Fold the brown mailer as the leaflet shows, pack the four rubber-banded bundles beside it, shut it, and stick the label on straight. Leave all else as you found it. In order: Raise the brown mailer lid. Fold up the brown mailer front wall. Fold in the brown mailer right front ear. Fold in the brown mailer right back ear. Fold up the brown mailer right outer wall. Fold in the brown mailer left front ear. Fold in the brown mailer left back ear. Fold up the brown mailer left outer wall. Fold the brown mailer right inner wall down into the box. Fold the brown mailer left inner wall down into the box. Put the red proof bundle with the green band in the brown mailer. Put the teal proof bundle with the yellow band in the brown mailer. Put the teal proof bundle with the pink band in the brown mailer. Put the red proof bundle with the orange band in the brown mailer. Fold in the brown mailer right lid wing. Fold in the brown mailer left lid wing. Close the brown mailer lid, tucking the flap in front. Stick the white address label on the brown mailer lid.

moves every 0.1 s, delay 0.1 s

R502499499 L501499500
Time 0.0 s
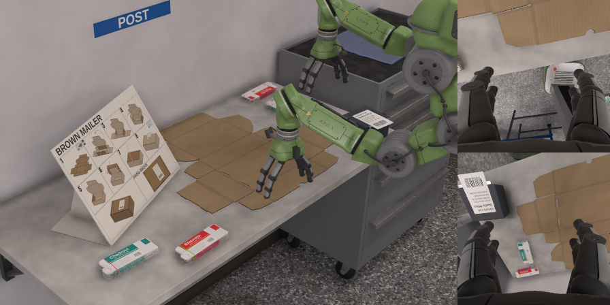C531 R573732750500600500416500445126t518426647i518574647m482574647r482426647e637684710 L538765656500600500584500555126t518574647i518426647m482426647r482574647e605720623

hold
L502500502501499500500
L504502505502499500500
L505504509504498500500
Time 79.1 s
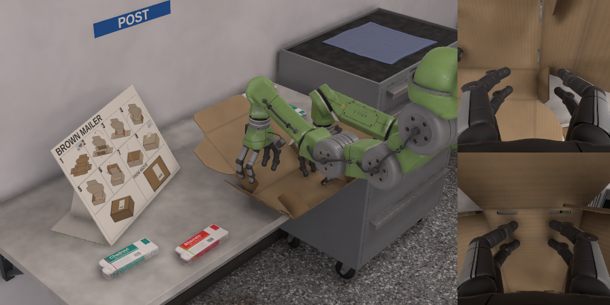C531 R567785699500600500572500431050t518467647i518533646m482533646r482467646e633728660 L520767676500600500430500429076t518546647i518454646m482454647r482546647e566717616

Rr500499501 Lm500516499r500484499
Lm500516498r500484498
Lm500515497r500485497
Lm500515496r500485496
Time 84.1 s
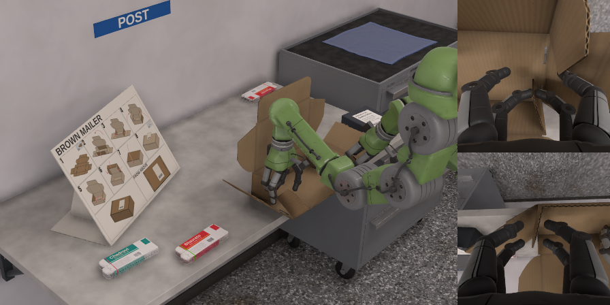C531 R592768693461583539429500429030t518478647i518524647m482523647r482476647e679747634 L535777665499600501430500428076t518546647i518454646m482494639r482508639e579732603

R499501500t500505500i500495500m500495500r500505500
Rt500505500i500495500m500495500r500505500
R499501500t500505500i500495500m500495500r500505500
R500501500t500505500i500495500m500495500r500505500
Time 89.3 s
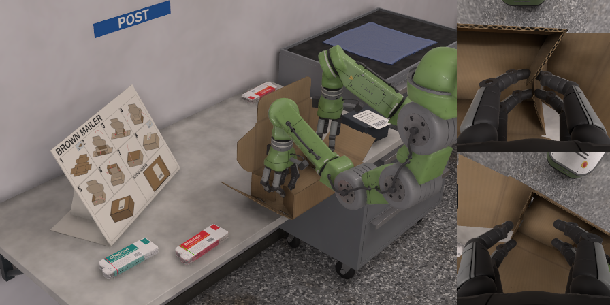C531 R570749694501599512476512404065t518460647i518541647m482540647r482459647e635715655 L535777665499600501430500429000t518503643i518488641m482494639r482508639e579731603

R483481492510470504500
R483481493509470504500
R483481493509470504500
R483482495509471504500
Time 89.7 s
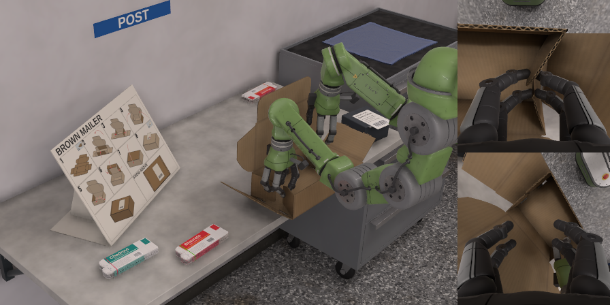C531 R562741691488597523518525405065t518459647i518541647m482541647r482459647e634716652 L535777665499600501430500429000t518503643i518488641m482494639r482508639e579731603

R479485501507477503500
R474489510505484503500
R469493520503492502500
R466497527
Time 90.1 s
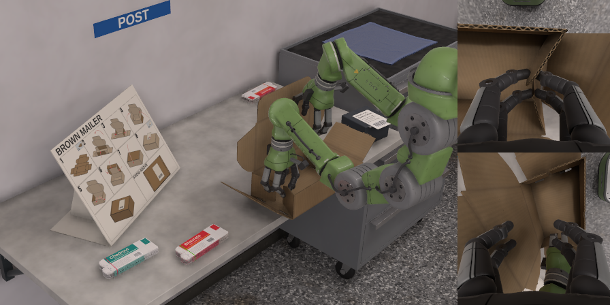C531 R553735692475593527547536419065t518459647i518541647m482541647r482459647e631715652 L535777665499600501430500429000t518503643i518488641m482494639r482508639e579731603

R466503531
R473507529
R502504510r500497500
R534497490
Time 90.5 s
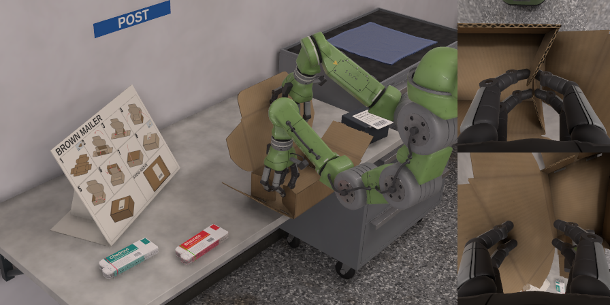C531 R539736703474593527549536421065t518459647i518541647m482541647r482462647e620709659 L535777665499600501430500429000t518503643i518488641m482494638r482508639e579731603

R552495481r500496500
R555497485r500496500
R554504497500501500500r500498500
R553510507501501500500r500501500 Lt500497499
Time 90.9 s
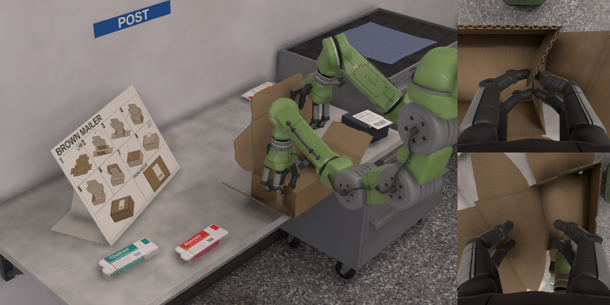C531 R556735698473592527549538421065t518459647i518541647m482541647r482458647e634716654 L535777665499600501430500429000t518503643i518487641m482494639r482508639e579731603

R554514514501501501500r500501500 Lt501496499
R554515518 Lt501494499
R554516519501502501500 Lt501492498
R554516519 Lt501491498
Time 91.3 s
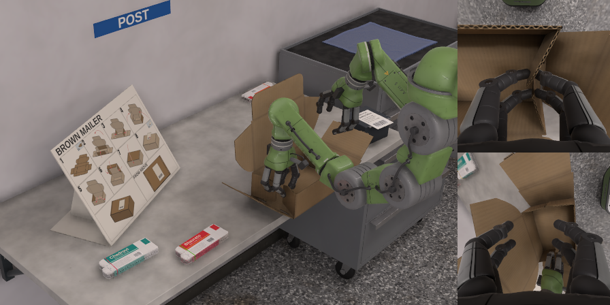C531 R577739703471591529548540422065t518459647i518541647m482541647r482458647e651724651 L535777665500600501430500429000t518503644i518487641m482494639r482508639e578731603

R555516519501501501500 Lt501491497
R554516519501501501500
R553516519501501501500
R549515517501501501500
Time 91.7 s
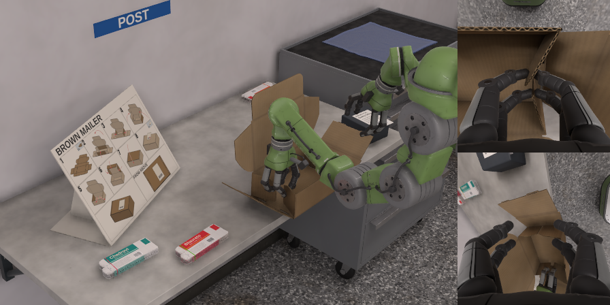C531 R600746711469590531546542422065t518459647i518541647m482541647r482458647e665730645 L535777665500600501430500429000t518501645i518486641m482494639r482508639e578731603

R532509510
hold
R501501500501501499500
hold
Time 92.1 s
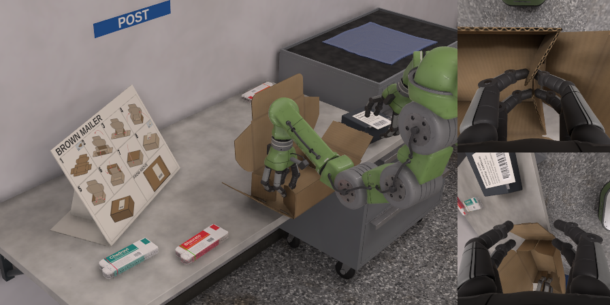C531 R613750716468589532544544422065t518459647i518541647m482541647r482458647e670732641 L535777665500600501430500429000t519501645i518486641m482494639r482508639e578731603

hold
R502517513500499500500e499501503 Le500502500
R504533526500497500500
R502538530
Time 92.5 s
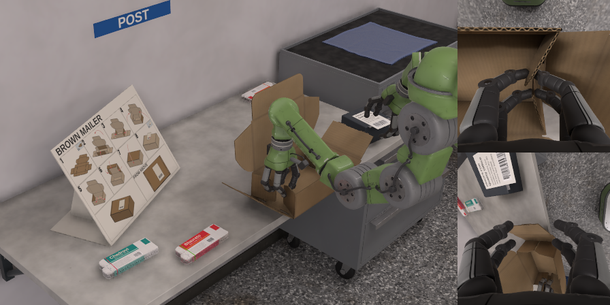C531 R613752718468589532545544422065t518459647i518541647m482541647r482458647e670733641 L535777665500600501430500429000t519501645i518485641m482494639r482508639e578731603

R497531527
R490518523500499500500
R483503518500500500500
R481485504499502500500
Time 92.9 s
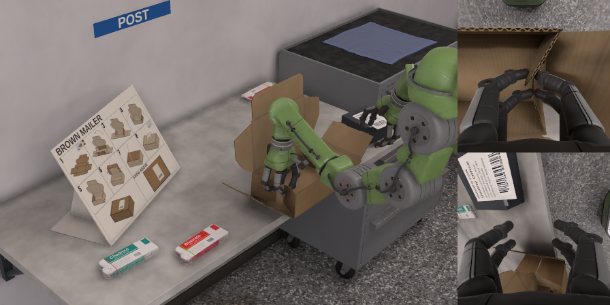C531 R612765730468590531547543423065t518459647i518541647m482541647r482458647e667735647 L535777665500600501430500429000t519501645i518485641m482494639r482508639e578732603

R482471488498505500500
R481465479496506500500
R478468475495506500500
R475474472495507499500
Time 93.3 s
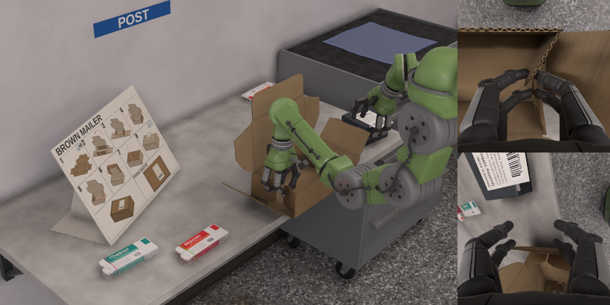C531 R604756727469591529543541419065t518459647i518541647m482541647r482458647e663732651 L535777665500600501430500429000t519501645i518485641m482494639r482508639e578732603

R474480470495508499500
R472485468494510499500
R472491468492512499500
R474500470489517499500
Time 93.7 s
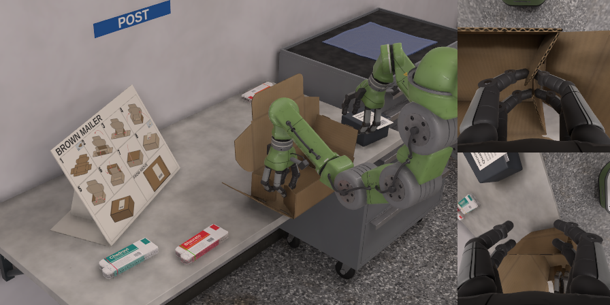C531 R594748715474593526533534412065t518459647i518541647m482542647r482458647e658727652 L535777665500600501430500429000t519501645i518485641m482494639r482508639e578732603

R478508473487523498500
R483511479487527498500m500499500
R488513484488528497500
R491515487488528497500
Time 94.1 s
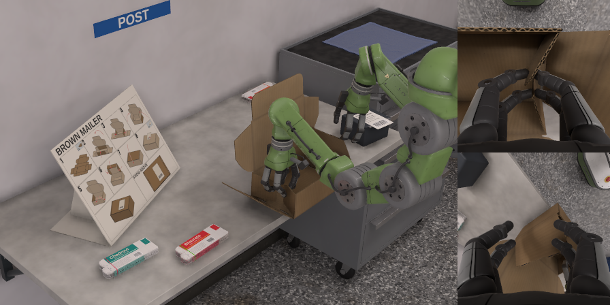C531 R585750704483597517505518402065t518459647i518541647m482540647r482458647e650725653 L535777665500600501430500429000t519501645i518485641m482494639r482508639e578732603

R492516489489529496500 L501502498
R492517491491530496500m500502500e487495506 L501500498e500501500
R491520493492530496500m500503500e487497506 L501498499
R490525494493531496500 L500498499
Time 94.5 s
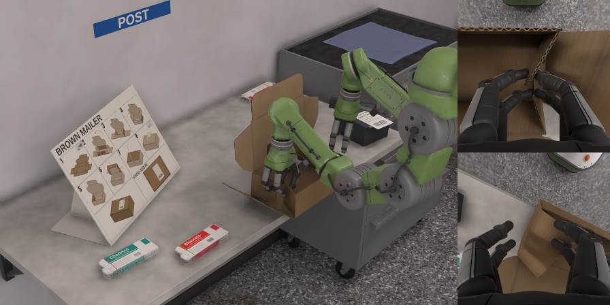C531 R581756700494600507464504407065t518459647i518541647m482539646r482458647e644723656 L535777665500600501430500429000t519501645i518485641m482494639r482508640e579732603

R491529496495530496500m500504500
R494520498498520498500
Rm500501500
R501500499500501500500m500499500
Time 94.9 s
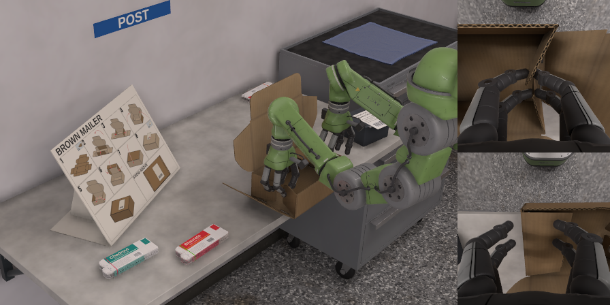C531 R577766698501600500432500427065t518459647i518540646m482542646r482458647e640726658 L535777665500600501430500429000t519501645i518486641m482494639r482508640e578732603

Ri500502500
hold
Rt500501500i500500501
R499504499t500505500i500495500m500495500r500505500
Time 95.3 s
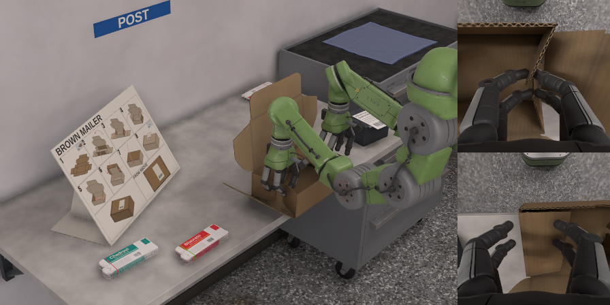C531 R577766698500600500431500427065t518459647i518541646m482542646r482458647e640726658 L535776665500600501430500429000t519501645i518486641m482494639r482508640e578732603

R497509496
R498512496t500505500i500495500m500495500r500505500
R500513499t500505500i500495500m500495500r500505500
R502514502501500503500t500501500i500495500m500495500r500505500
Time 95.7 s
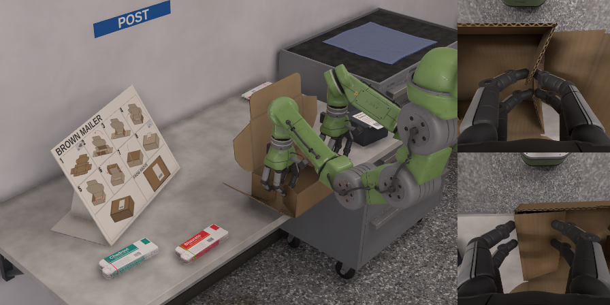C531 R577769697501600500431500427056t518464647i518536646m482537646r482463647e639727658 L535776665500600500430500429000t519501645i518486641m482494639r482508640e578732603

R502513503504500506500i500495500m500495500r500505500
R502513504506500509500m500495501r500505500
R502514504506500510500i500501501m500495501r500501500
R503514504506500510500i500502500m500495500
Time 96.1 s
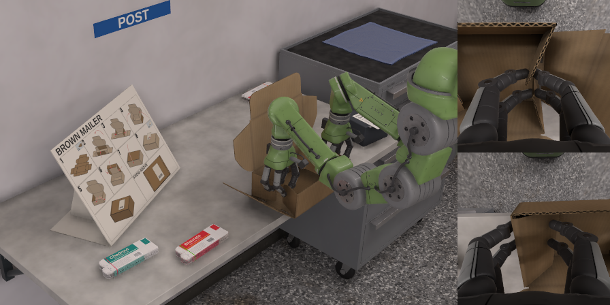C531 R577775698493600504431498427051t518465647i518532646m482532647r482467647e643733656 L535776665500600501430500429000t519501645i518486641m482494639r482508640e578732603

R503513504506500509500m500494500r500499500
R502510505506500509500t500507498i500490498m500491497r500510498
R502506505506499509500
R502502505506499510500t500507499i500490499m500492498r500510498
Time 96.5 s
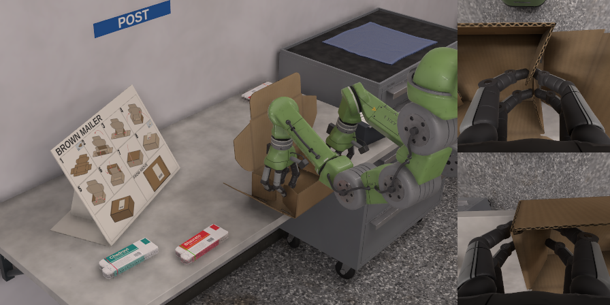C531 R577780700480597511432495427050t518466647i518532646m482527647r482469647e651740652 L535776665500600501430500429000t519501645i518486641m482494639r482508640e578732603

R502500504506499510500t500505500i500491499m500493499r500508499
R502500504506500509500t500505500i500490499m500492499r500509499
R501500504506499509500t500506499i500489498m500490498r500510498
R502500503505499507500t500507499i500488498m500489498r500512497
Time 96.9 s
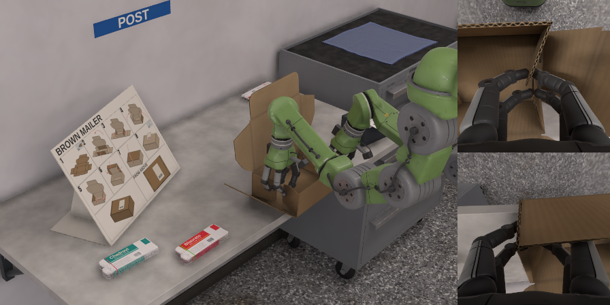C531 R577780702467593519434492426033t518475645i518524645m482520645r482477646e658743647 L535776665500600501430500429000t519501645i518486641m482494639r482508640e578732603

R502500502t500508498i500488497m500489497r500513496e506504496 Le500496500
R502499502t500508498i500488496m500488496r500514495
R502499502t500508498i500488496m500487495r500515495
R503500501t500508498i500487496m500486495r500515495
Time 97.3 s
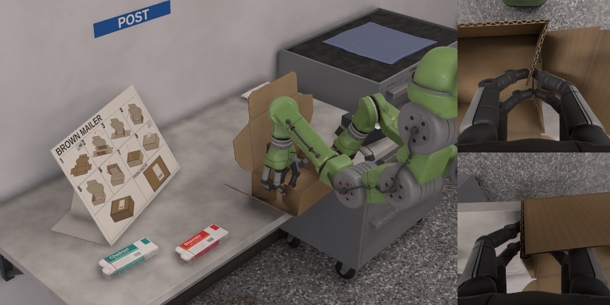C531 R577780704462590522435491425023t518479645i518518645m482515645r482481645e661745646 L535776665500600501430500429000t519501645i518486641m482494639r482508640e578731603

Rt500509497i500486495m500485494r500516494
Rt500509497i500484494m500483493r500517493
R501500500t500510496i500483493m500482492r500518492
Rt500511496i500481493m500481492r500520492
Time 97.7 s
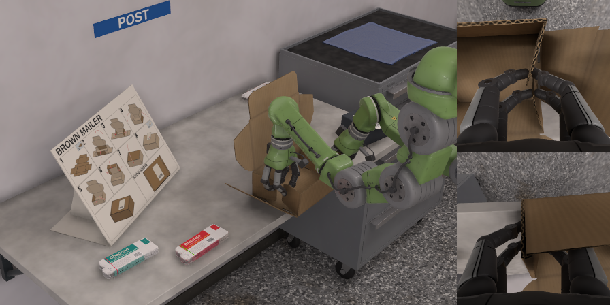C531 R578781704462590522435491425022t518480645i518519645m482515645r482482645e661745646 L535776665500600501430501429000t519500645i518486641m482494639r482508640e578731603

Rt500512496i500481492m500480491r500521491
Ri500480492m500479491r500522491
Rt500513495i500479491m500478490r500523490
Rt500514495i500478491m500477489r500524489
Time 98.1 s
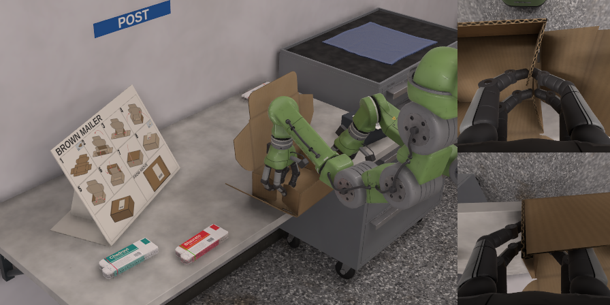C531 R578781704462590522435491425021t518481645i518518645m482515645r482482645e661745646 L535776665500600501430501429000t519500645i518486641m482494639r482508640e578731603

hold
Rt500514494m500478489r500525488
Rt500514494r500525488
Rt500517493i500485494m500477489r500528486
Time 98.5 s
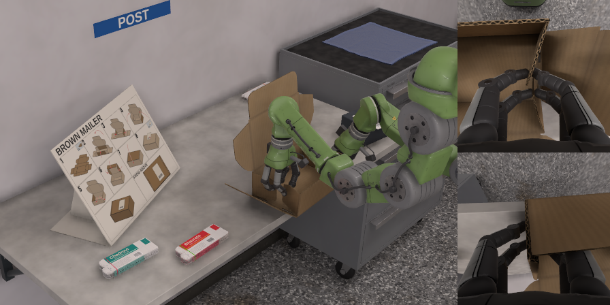C531 R578781704462590523435491425005t518486643i518506641m482507642r482487644e661745646 L535776665500600501430500429000t519501645i518486641m482494639r482508640e578731603

Rt500517493i500484493m500476488r500528485
Rt500518492i500483492m500474486r500529484
Rt500518491i500481490m500473484r500530483
Rt500519490i500480489m500472483r500531482 Lt499500498i500508497m500508496r500492496
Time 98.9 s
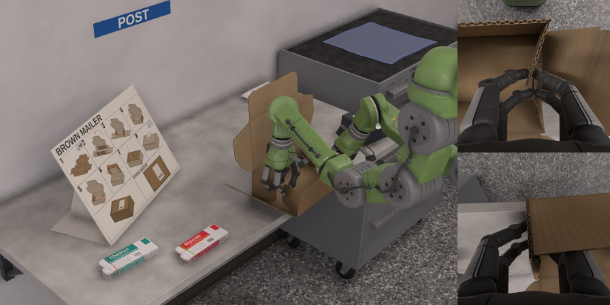C531 R578781705462590523435492425004t519487644i518507642m482508643r482488644e661745646 L535776665500600501430500429000t519501645i518486641m482494639r482508640e578731603

Rt500520490i500479488m500471482r500532481 Lt500500499i500502499m500502499r500498499
Lt501500500i500499500m500499500r500501500
R500498498 Lt501500500i500497500r500501500
Lm500499500
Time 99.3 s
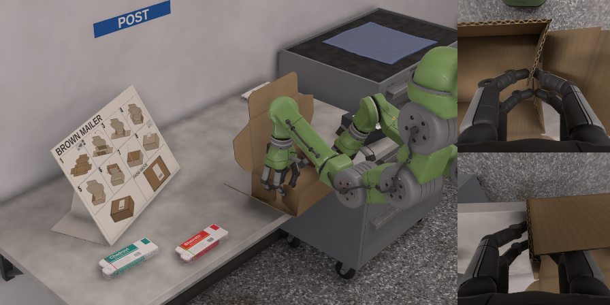C531 R578781704462590523435492425003t519487644i518507642m482508643r482489644e661745646 L535776665500600501430500429002t519503645i518485641m482492639r482510640e578731603

R500498498500500501500 L501500499i500499500
L501499499
R500499499 Lt499500500
L501493499
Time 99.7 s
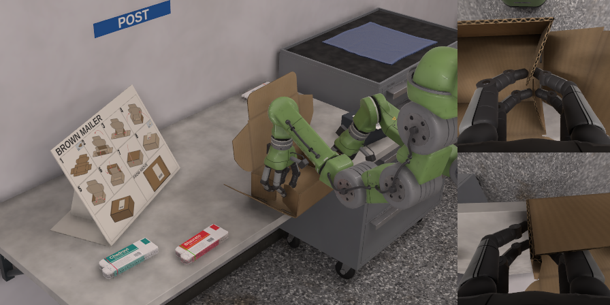C531 R578781704462590523435491425003t519487644i518507642m482508643r482489644e661745645 L535777665500600500430500429004t520503645i518484641m482492639r482510640e578731603

Rm500470481r500532480 L501473500t499499500
L503455503t500499500
L508453511501500499500
L514464521501499498500t501501500
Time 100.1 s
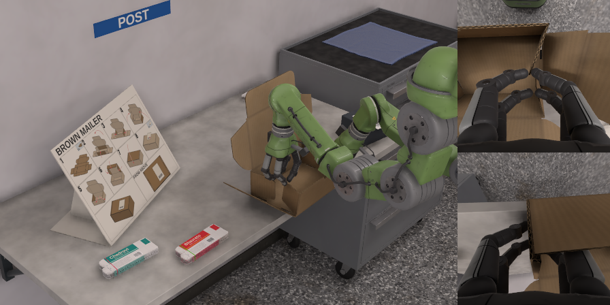C531 R578781704462590522435491425003t519488644i518507642m482508643r482489644e661745645 L536765666500600501430501429003t519503645i518484641m482492639r482510640e578727604

L520481534502498498500t500508501i500498503m500496504r500504504
L525493545503498497500t500511501i500497504m500494505r500505505
L528499549504498496500t499510501i500497504m500494505r500505505
L529499550505498496500i500500503m500497504r500502503
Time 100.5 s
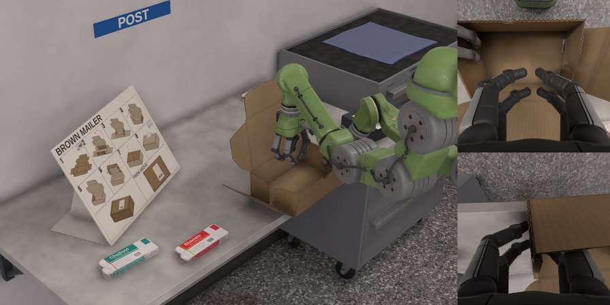C531 R578781704462590523435491425003t519488644i518507642m482508643r482489644e661745645 L544758682504600504432505427014t519511646i518481644m482487643r482514644e577720613

Ri500479489 L529500549505498497500r500500502
L529500548505498497500i500503501
L528501546505498497500i500504500
L528503543504498497500
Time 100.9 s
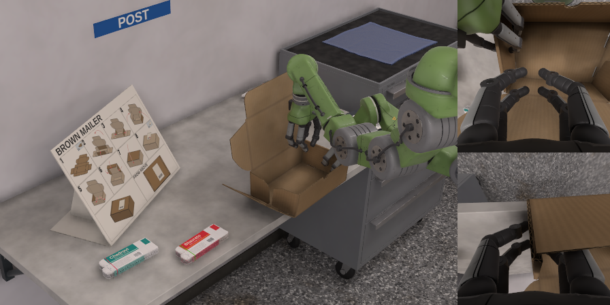C531 R578781704462590523435491425003t519488644i518507643m482508643r482489644e661745645 L556758702508599509434512426017t518515646i518482647m482485646r482515647e579716626

L527506537
L524507529
L515505516502500500500
hold
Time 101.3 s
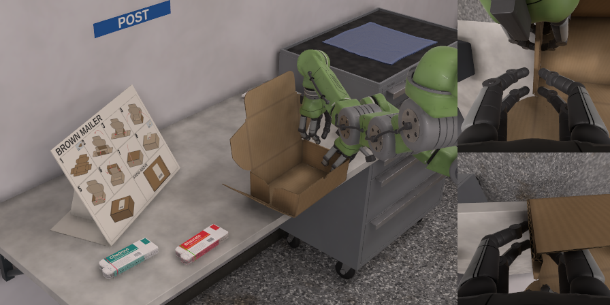C531 R578781704462590522435491425003t519488644i518507643m482508643r482489644e661745645 L566761717510599511435515425014t518515646i518484647m482485646r482515647e582707636

hold
hold
hold
hold
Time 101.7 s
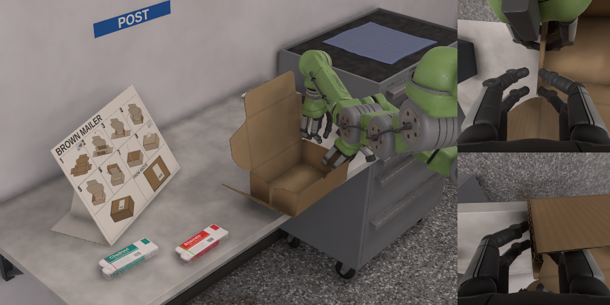C531 R578781704462590523435491425003t519488644i518507643m482508643r482489644e662745645 L567761717510599512435516425014t518515646i518485647m482485646r482515647e583707636

L500499498
hold
hold
L500499497
Ri500480489m500469480r500533479 L500502497t500496500i500505500m500505500r500495500
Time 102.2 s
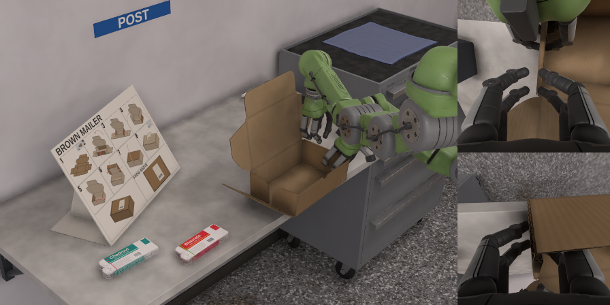C531 R578781704462590522435491425003t519488644i518507643m482508643r482489644e661745645 L567761717510599512435516425014t518515646i518485647m482485646r482515647e583707636

L500504497500501500500
L500506497500502500500t500496500i500505500m500505500r500495500
L500506497t500496500i500505500m500505500r500495500
L500509497500501500500t500496500i500505500m500505500r500495500
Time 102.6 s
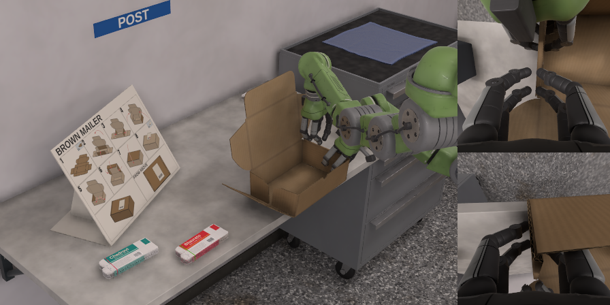C531 R578781704462590522435491425003t519488644i518507643m482508643r482489644e661745645 L566763717510599512434516426006t518511646i518489647m482489647r482511647e583708636

L500510498t500496500i500505500m500505500r500495500
L500508498t500501500i500502499m500501499r500499499
Lt500497499i500508496m500509496r500494497
Lt500497499
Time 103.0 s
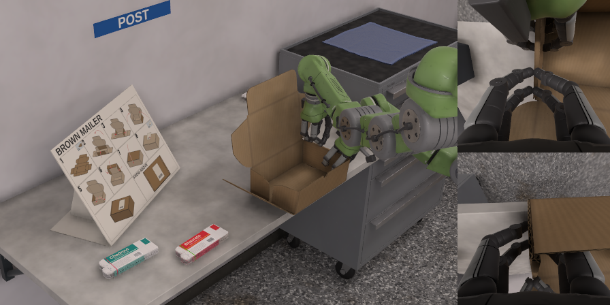C531 R578781704462590523435491425003t519488644i518507643m482507643r482488644e661745645 L566765717510599512434516427000t519506645i518493647m482492647r482505646e583708636

hold
Ri500481490m500471481r500532479
Rt500509496i500490496m500485493r500517492
Rt500499500i500499500m500499500r500501500 L501507499
